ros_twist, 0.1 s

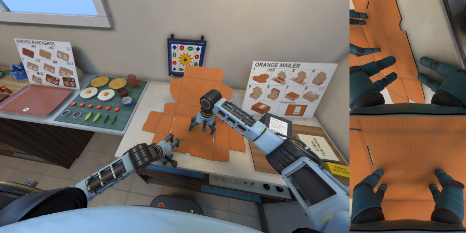R 496 -86 16, 2 -1 -100, 8 100 -1, 101, tips 19 -56 131, 19 62 131, -19 57 131, -19 -56 132. L 362 54 16, 52 -39 -76, -66 38 -65, 40, tips 19 28 112, 19 -28 113, -19 -29 113, -19 27 111. Base. Head 8 52. Camera 120 12 579, 61 9 -79, 14 -99 0

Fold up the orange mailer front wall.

right_twist: {linear: {x: 0.003, y: 0.000, z: 0.001}, angular: {x: 0.06, y: 0.07, z: 0.08}}
right_gripper: {position: 0.100}
right_thumb: {thumb_x: 0.000, thumb_y: 0.000, thumb_z: 0.000}
right_index: {index_x: 0.000, index_y: 0.000, index_z: 0.000}
right_middle: {middle_x: 0.000, middle_y: 0.000, middle_z: 0.000}
right_ring: {ring_x: 0.000, ring_y: 0.000, ring_z: 0.000}
left_twist: {linear: {x: 0.005, y: -0.001, z: 0.026}, angular: {x: -0.09, y: -0.10, z: 0.02}}
left_gripper: {position: 0.040}
left_thumb: {thumb_x: 0.000, thumb_y: 0.000, thumb_z: 0.000}
left_index: {index_x: 0.000, index_y: 0.000, index_z: 0.000}
left_middle: {middle_x: 0.000, middle_y: 0.000, middle_z: 0.000}
left_ring: {ring_x: 0.000, ring_y: 0.000, ring_z: 0.000}
cmd_vel: {linear: {x: 0.000, y: 0.000}, angular: {z: 0.00}}
head: {pan: 0.00, tilt: 0.00}
